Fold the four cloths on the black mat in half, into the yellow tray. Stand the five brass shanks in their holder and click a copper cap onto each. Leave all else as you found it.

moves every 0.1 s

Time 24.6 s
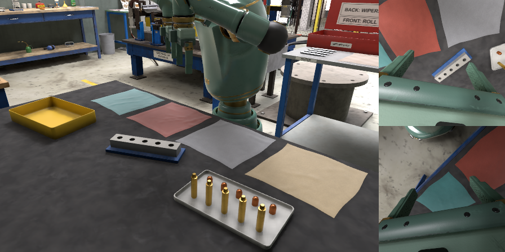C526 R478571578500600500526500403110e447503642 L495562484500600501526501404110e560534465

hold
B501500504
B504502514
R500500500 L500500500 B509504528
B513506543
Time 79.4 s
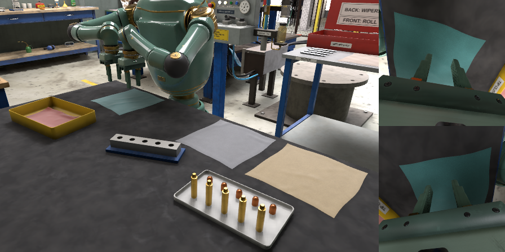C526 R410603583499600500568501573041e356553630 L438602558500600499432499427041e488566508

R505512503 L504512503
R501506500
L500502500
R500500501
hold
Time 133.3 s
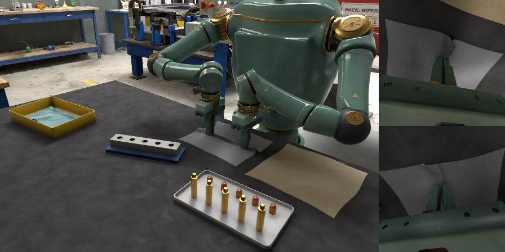C526 R518623483500600500568500573007e469571535 L545622458499600500432500427002e602582414

L501503500
L501502500
R500503501
hold
R500502501 L501503500
hold
hold
hold
hold
L501502500
R500503501
hold
R500502501 L501503500
hold
hold
hold
hold
L501502500
R500503501
hold
R500502501 L501503500
hold
hold
hold
hold
L501502500
R500503501
hold
R500502501 L501503500
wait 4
L501502500
R500503501
L501503500
R500502501
hold
hold
L501502500
hold
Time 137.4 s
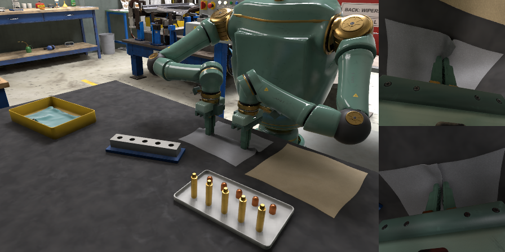C526 R518623483500600500568500573007e469571536 L545622458499600500432500427002e602582414

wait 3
R500501501 L501500500
R500500501
R500499501500500501495 L501499500
R500497501 L501497500
R501495500 L500495500
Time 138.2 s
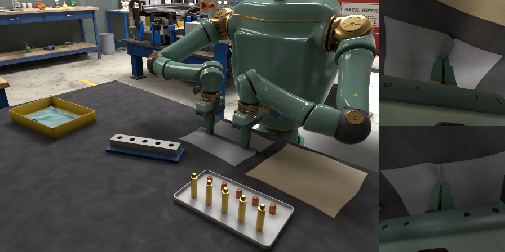C526 R518623483500600500568500573002e468571535 L546621458500600500432500427002e602581414

R501494500 L500494500
R500494500 L500493500
R500490500 L500490500
R500485500 L500485501
R500479501 L500479501
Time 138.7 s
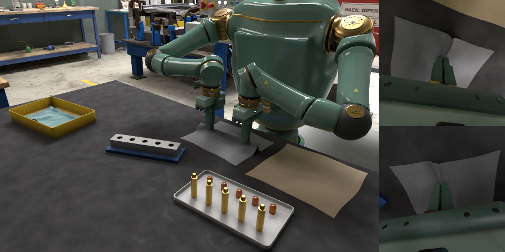C526 R518617483500600500568500573002e467567534 L545616458500600500432500427002e600577411

R500474501 L500474501
R501470501 L500470500e489475491
R501468500 L500468500e489473491
R501468501 L500467501e489471491
R500467501 L500467501e489469492
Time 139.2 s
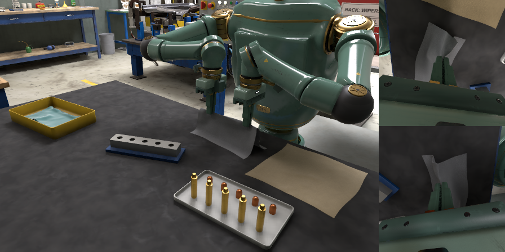C526 R518601483500600500568500573002e464554530 L545600458500600500432500427002e594563406

R499467500 L499467500e491469493
R499467498 L498467499e492470494
R495469495500499500500 L495468495e494472495
R491472491 L491471490
R488477487 L488476486
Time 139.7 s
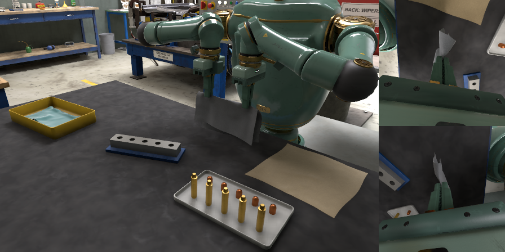C526 R515585480500600500568500574002e462540528 L543583455500600500432500427002e591548403

R487482485 L486482485
R488487486 L487487486
R490490489e501497497 L490490489
R493493493500500500500 L493493493
R496496496 L496496496
